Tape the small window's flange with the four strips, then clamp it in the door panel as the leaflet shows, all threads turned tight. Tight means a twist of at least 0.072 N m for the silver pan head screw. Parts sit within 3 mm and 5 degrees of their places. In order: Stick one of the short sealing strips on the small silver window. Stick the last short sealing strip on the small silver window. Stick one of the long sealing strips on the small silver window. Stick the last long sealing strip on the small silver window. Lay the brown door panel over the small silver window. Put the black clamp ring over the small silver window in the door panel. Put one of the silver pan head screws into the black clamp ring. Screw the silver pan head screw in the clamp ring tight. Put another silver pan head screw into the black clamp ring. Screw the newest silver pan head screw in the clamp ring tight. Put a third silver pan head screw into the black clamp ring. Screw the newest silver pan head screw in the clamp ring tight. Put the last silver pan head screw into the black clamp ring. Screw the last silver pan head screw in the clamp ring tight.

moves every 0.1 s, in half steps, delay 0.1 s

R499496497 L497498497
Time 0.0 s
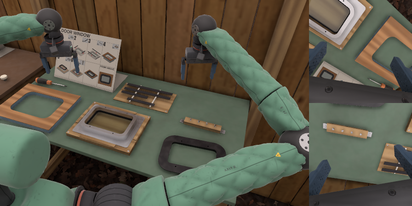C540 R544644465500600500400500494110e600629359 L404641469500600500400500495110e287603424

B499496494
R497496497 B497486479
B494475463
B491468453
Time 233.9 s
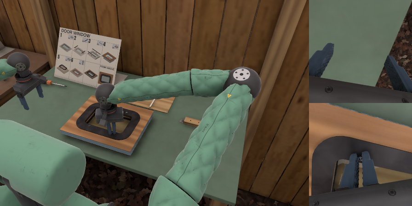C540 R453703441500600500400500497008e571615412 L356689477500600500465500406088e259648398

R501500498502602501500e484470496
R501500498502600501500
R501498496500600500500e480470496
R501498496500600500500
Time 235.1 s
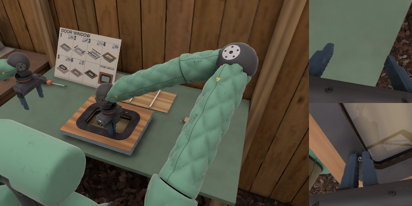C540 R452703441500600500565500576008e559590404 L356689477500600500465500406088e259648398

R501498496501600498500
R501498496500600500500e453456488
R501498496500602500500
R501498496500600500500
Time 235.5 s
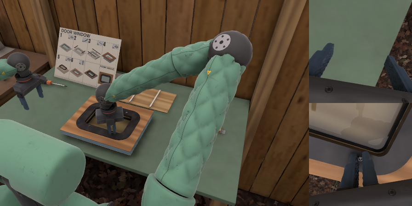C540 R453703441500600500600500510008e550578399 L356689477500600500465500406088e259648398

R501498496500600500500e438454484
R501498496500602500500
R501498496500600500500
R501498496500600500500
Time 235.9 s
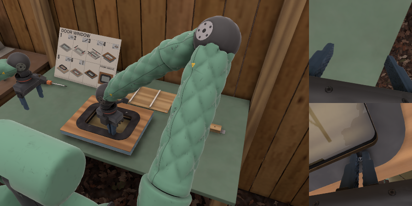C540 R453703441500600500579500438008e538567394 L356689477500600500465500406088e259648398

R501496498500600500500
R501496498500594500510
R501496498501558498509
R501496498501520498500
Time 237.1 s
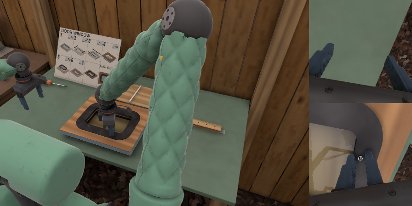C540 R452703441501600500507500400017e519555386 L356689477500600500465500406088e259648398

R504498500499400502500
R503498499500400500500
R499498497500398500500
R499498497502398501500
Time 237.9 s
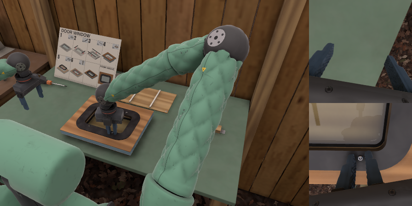C540 R452703441500600500600500498017e549577399 L356689477500600500465500406088e259648398

R503498497500400500500
R501498496500400500500e529556529
R501498498500400500500
R499498497500396500500e524554527
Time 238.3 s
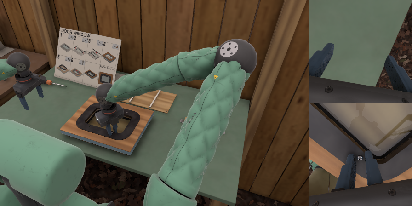C540 R453703441500600500574500567017e558588403 L356689477500600500465500406088e259648398

R501500498500398500500
R501498496500398500500e519550523
R503498497500400500500
R501498498500400500500e515546521
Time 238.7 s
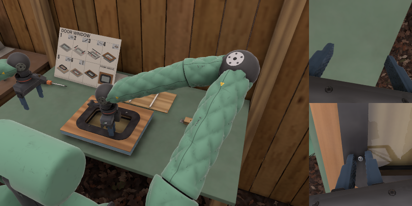C540 R453703441500600500505500600017e564599407 L356689477500600500465500406088e259648398

R501498498500400500500e512542520
R501498498500398500500
R501500496500400500500e512544518
R501498496500398500500
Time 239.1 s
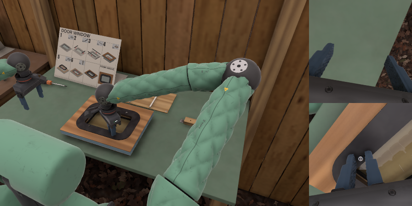C540 R452703441500600500434500575017e568607410 L356689477500600500465500406088e259648398

R501496498500400500500e507538516
R503498499500396500500
R501498498500396500500e505536515
R501500496500398500500
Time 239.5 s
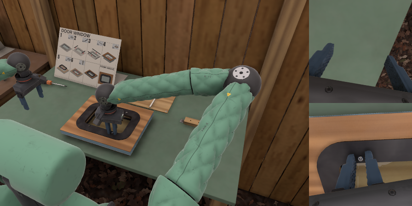C540 R453703441500600501400500508017e571615412 L356689477500600500465500406088e259648398

R501496498500400500500e503536514
R503498499500406500500
R501498498500442500500e498520510
R501500496500482500500
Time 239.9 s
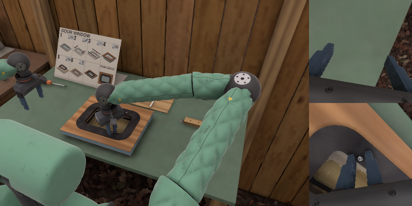C540 R453703441500600500422500437017e573622414 L356689477500600500465500406088e259648398

hold
R501496496500500500483
R503496499
R503498499
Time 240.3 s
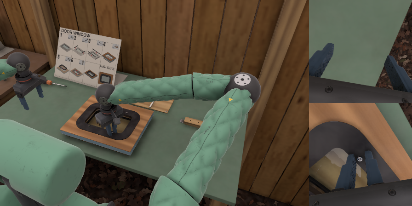C540 R452703441500600500428500431014e573622414 L356689477500600500465500406088e259648398

hold
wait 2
R501498498500542500500
R501498498500586500500e489482500
R501498498500602500500
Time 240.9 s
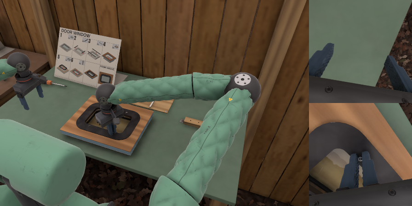C540 R453703441500600500420500440008e573621414 L356689477500600500465500406088e259648398

R501498498500602500500e488474497
R501498498500602500500
R501498498502600501500e486474497
R501498498502602501500
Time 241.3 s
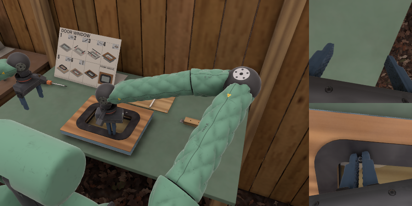C540 R453703441500600500401500513008e571614412 L356689477500600500465500406088e259648398

R501498498500602500500e482470497
R501498496500600500500
R501498496500602500500e481468494
R503498497500602500500
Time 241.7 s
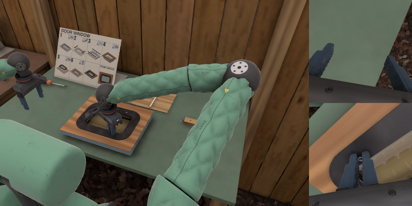C540 R452703441500600500438500578008e568607410 L356689477500600500465500406088e259648398

R503498497500600500500e478468496
R503498497500602500500
R501498496500602500500e472464495
R501498496500600500500
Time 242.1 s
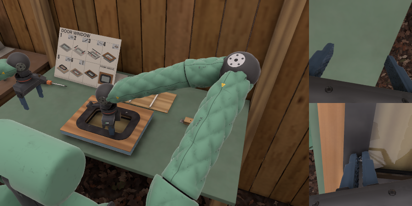C540 R452703441500600500511500599008e564598407 L356689477500600500465500406088e259648398

R501498496500600500500e467460491
R501498496500602500500
R501498496501604498500
R501498496500600500500e456456491
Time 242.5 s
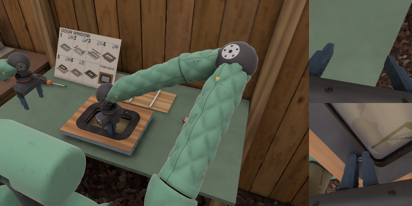C540 R452703441499600500577500563008e558588404 L356689477500600500465500406088e259648398

R501498496500600500500
R501498496500600500500
R501498496500600500500e446456485
R501498496500602500500
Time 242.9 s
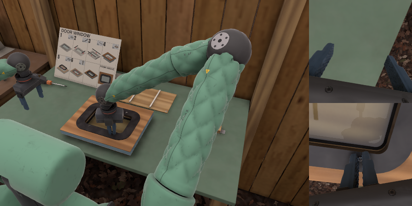C540 R453703442500600501600500492008e550577399 L356689477500600500465500406088e259648398

R501498496500602500500e434452482
R501498496500602500500
R501498496500602500500
R501498496500600500500
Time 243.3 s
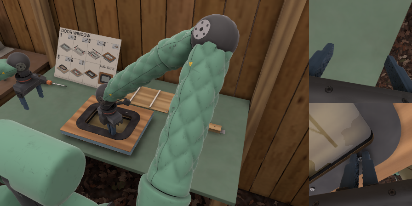C540 R453703441500600500566500425008e536565393 L356689477500600500465500406088e259648398

R501498498500594500510
R501498498500560500509
hold
hold
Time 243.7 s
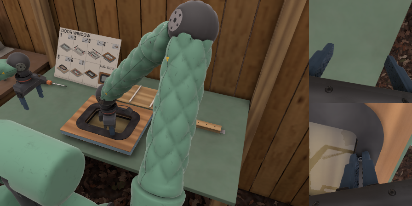C540 R453703441500600500508500400008e522557387 L356689477500600500465500406088e259648398

hold
hold
hold
hold
hold
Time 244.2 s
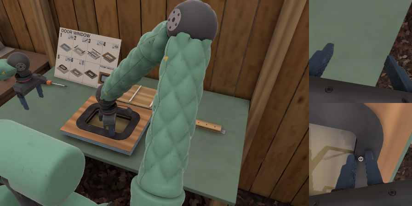C540 R453703441500600500507500400017e522556387 L356689477500600500465500406088e259648398

R501496496500454500500
R501496496500408500500
R503496497500392500500
R503496499500392500500
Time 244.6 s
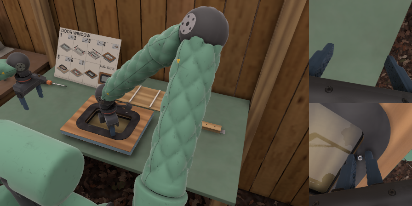C540 R453703441500600500549500413017e530561390 L356689477500600500465500406088e259648398

R501496498500390500500e566566544
R499496497500388500500
R500494496500390500500
R501496496500390500500e551564535
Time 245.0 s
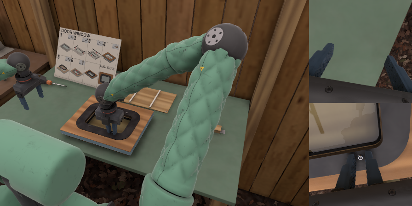C540 R452702441500600500598500478017e546574397 L356689477500600500465500406088e259648398

R503496499500390500500
R501496498500390500500e539560531
R501496498499388502500
R501498498500392500500e529558529
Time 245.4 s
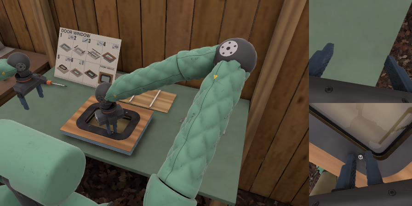C540 R453702441500600500581500559017e557586402 L356689477500600500465500406088e259648398

R501498496500392500500
R501498496500388500500e523554524
R503500499500390500500
R501498498500392500500e517550522
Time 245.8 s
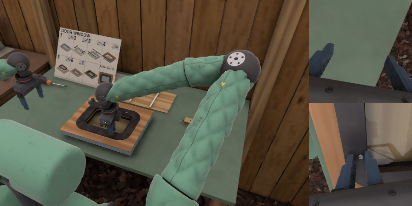C540 R453702441500600500512500599017e564597407 L356689477500600500465500406088e259648398

R501498498500390500500e515548521
R501498496500392500483e513546520
R501498496500390500500e514546519
R501498498500388500500
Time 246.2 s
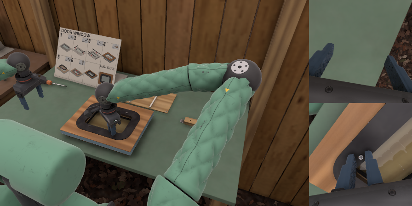C540 R453702441500600500434500575012e568607410 L356689477500600500465500406088e259648398

R501498498500390500500e508544518
R501498498500392500500
R501498496500392500500e505538515
R501500496500392500500
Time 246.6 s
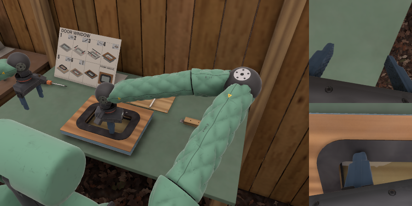C540 R452702441500600500400500502000e572615412 L356689477500600500465500406088e259648398

R503498499500390500500e503538514
R503498499500398500500
R501498498500438500500
R501498496500478500500
